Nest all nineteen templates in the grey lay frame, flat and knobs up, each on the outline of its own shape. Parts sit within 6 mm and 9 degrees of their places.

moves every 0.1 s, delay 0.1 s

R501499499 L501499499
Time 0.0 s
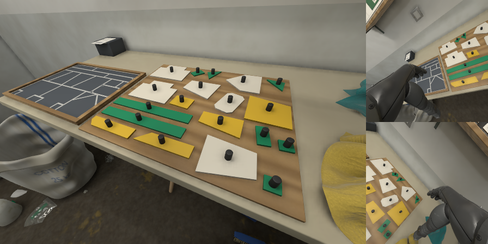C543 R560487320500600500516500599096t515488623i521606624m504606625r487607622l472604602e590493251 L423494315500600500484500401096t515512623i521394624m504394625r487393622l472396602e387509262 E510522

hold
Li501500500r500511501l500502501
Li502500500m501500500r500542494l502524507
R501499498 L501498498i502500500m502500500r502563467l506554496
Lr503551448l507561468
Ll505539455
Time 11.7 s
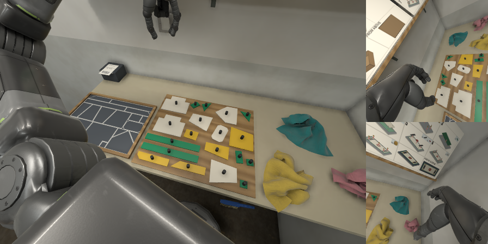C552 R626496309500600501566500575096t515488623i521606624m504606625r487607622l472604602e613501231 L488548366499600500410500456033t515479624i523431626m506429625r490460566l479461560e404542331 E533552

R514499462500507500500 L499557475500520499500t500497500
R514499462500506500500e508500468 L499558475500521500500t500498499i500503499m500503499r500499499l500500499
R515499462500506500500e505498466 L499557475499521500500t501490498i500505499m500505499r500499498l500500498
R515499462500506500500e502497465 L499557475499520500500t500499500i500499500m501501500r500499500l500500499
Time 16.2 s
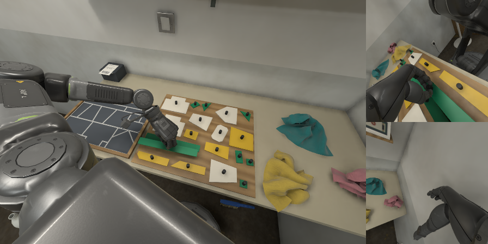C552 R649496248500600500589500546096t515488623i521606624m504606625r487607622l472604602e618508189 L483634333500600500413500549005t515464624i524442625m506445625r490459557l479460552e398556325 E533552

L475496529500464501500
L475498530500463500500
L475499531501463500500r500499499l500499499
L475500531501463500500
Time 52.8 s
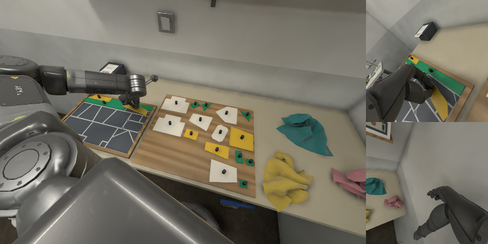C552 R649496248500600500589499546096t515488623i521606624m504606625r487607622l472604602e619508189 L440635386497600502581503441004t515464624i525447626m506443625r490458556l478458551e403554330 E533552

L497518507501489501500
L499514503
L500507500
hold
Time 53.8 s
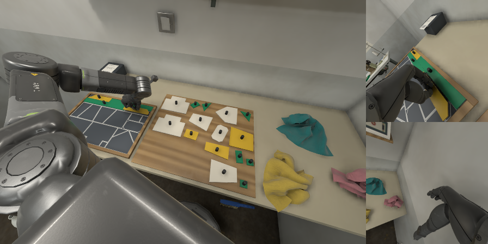C552 R649496248500600500589500546096t515488623i521606624m504606625r487607622l472604602e619508189 L439641388496600502586504449004t515464624i524447626m506443625r490458556l478458551e407555334 E533552

L501506501
L500506500500501500500
L500505500
L500503501
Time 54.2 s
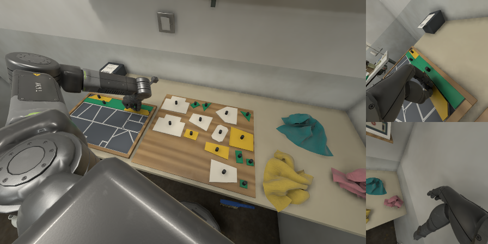C552 R649496248500600500589500546096t515488623i521606624m504606625r487607622l472604602e619508189 L439644388497600501586503448004t515464624i524447626m506443625r490458556l478458551e408556334 E533552

hold
hold
hold
L501500501t501493498i499504499m500504498
L501501501t500501500i500501500m500501500
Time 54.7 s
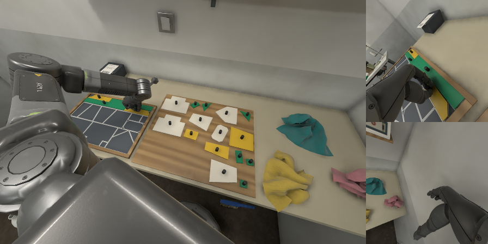C552 R649496248500600500589500546096t515488623i521606624m504606625r487607622l472604602e619508189 L439644389497600502585503448004t515464624i525447626m506443625r490458556l478458551e408556335 E533552

Li500499500m500499500
L500501500t500501500i500498500m500498500
Lt500502500i500497500m500498500
L500499500t500503500i500497500m500497500
L501494500t501509500i500487499m500491500r500500503l501502502
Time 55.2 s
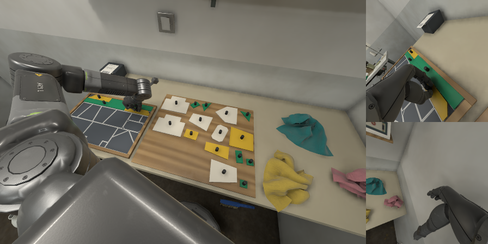C552 R649496248500600500589500546096t515488623i521606624m504606625r487607622l472604602e619508189 L439645389497600502585503448008t514466624i525445626m506440626r490458556l478458551e408556335 E533552

L504487500500501500500t501512500i499488500r500501504l501502503
L517477502500507500500t501506500i499491500m500495500r500503505l501502506
L531472505499514500500t500501500r500501506
L549478508499521500500t500498500l500501503
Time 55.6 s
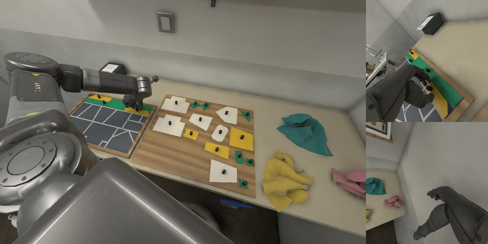C552 R649496248500600500589500546096t515488623i521606624m504606625r487607622l472604602e619508189 L443639389497600502583503444028t515476624i524433626m506432626r490460561l479461556e408555335 E533552

L560488510499525500500r500499503l500500502e526494519
L569496510499529500500r500500502l500500502
L569498511499530499500
L569500510499530499500
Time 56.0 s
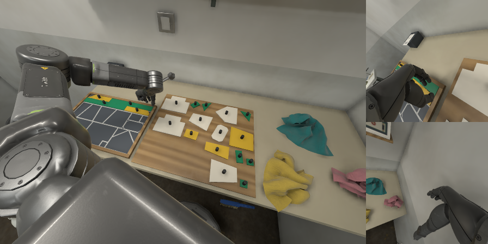C552 R649496248500600500589500546096t515488623i521606624m504606625r487607622l472604602e618508189 L465634393498600501560502420026t515474624i524433626m506433626r490460565l479461559e418553342 E533552

L568500510500529499500
L568499510500529499500e537498516
L567499510499529499500e537498514
L568499511499530499500e540499513
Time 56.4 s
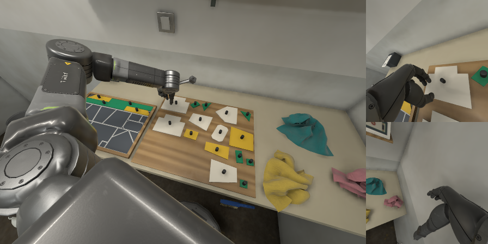C552 R649496248500600500589500546096t515488623i521606624m504606625r487607622l472604602e618508189 L491635397499600500525501403026t515474624i524433626m506433626r490460566l479461559e432553348 E533552

L566501510500529499500e537503510
L557504509500525499500e536503508
L545508507500520498500
L526509504500512499500
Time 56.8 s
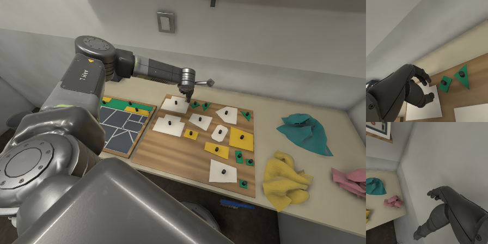C552 R649496248500600500589500546096t515488623i521606624m504606625r487607622l472604602e618508189 L514636401499600500489499401026t515474624i524433626m506433626r490460566l479461559e446554351 E533552

L511507501
L501503500
hold
L499500500500500499500
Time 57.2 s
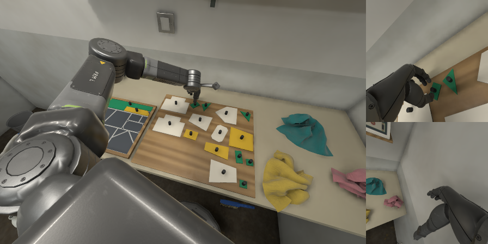C552 R649496248500600500589500546096t515488623i521606624m504606625r487607622l472604602e618508189 L520639401499600500482500402026t515474624i524433626m506433626r490460566l479461559e448556352 E533552

hold
hold
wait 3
L498498499
hold
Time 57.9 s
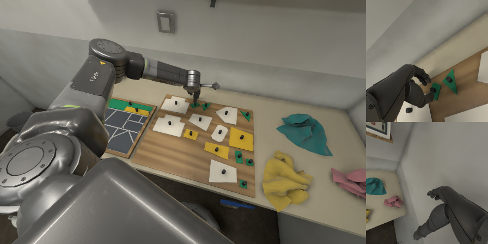C552 R649496248500600500589500546096t515488623i521606624m504606625r487607622l472604602e618508189 L520639401500600500482500402026t515474624i524433626m506433626r490460566l479461559e448556352 E533552

L498498499
hold
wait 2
L499508499t500496500i500506500m501505500
L500515498
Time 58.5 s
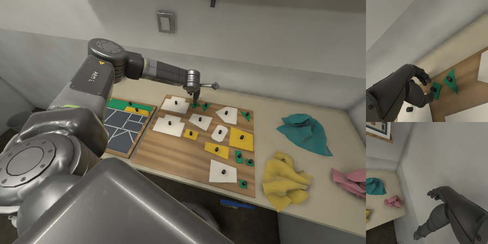C552 R649496248500600500589500546096t515488623i521606624m504606625r487607622l472604602e618508189 L519639401500600500482500402026t515474624i524433626m506433626r490460566l479461559e448556352 E533552

L500518498t500496500i500506500m500506500
L500512499t500496500i500506499m500506499
L499506500i500506500m500506500
L499502500t500496500i500506500m500505500
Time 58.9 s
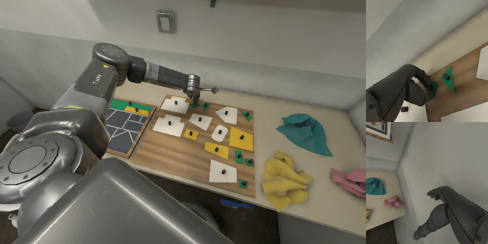C552 R649496248500600500589500546096t515488623i521606624m504606625r487607622l472604602e618508189 L519645401500600499482499402011t515468624i524442625m507442625r490460566l479461559e449559351 E533552

Lt500496500i500505500m500505500
Lt500501500i500506500m500506500
Lt500497499i499502499m500502499
Lt501490497i498504498m499503498r500500498l500500499
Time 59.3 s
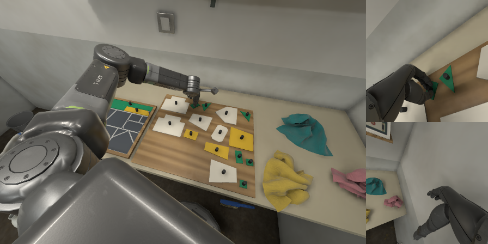C552 R649496248500600500589500546096t515488623i521606624m504606625r487607622l472604602e618508189 L520645401500600500482500402008t515469625i524446626m507445626r490460566l479461559e449559352 E533552

Lt501483495i498504497m499504497r500500497l501500497
L499497500i499506497m499505497
L499492500i499508497m500507497r500500497l501499497
L497485499r500500497l500500498
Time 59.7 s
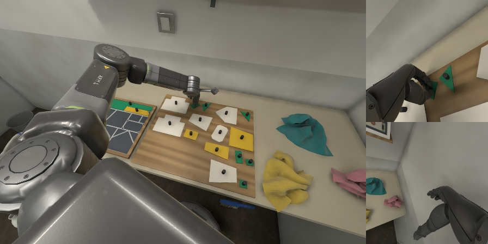C552 R649496248500600500589500546096t515488623i521606624m504606625r487607622l472604602e618508189 L519645401500600500482500402005t515465624i524445625m506445625r490460563l479461556e449559351 E533552

L489475496501497500500l500500498e486485499
L478469491501494500500r500500497l500500498e476480497
L461475485501489500500
L446487479500485500500r500499497l500499498
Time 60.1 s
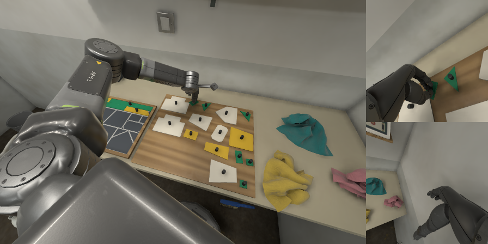C552 R649496248500600500589500546096t515488623i521606624m504606625r487607622l472604602e618508189 L514635399500600501487501401005t515465624i524446625m506445626r490460559l479460554e441553350 E533552

L436497475500482501500
L434499474500481501500
L434500474500480501500r499499499l500499499e453498480
L434500475500481500500
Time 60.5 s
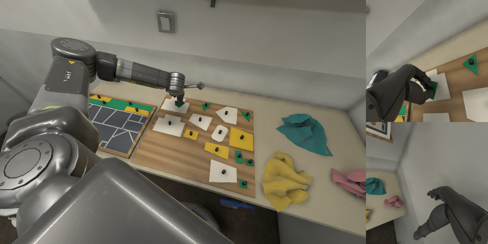C552 R649496248500600500589500546096t515488623i521606624m504606625r487607622l472604602e619508189 L489634389499600502513502401005t515465624i524446625m506445626r490459557l479459552e423553344 E533552

L434500474501481500500
L435500474501481501500m499507496r500499499l500499499
L436501474500481501500
L439503477500482501500
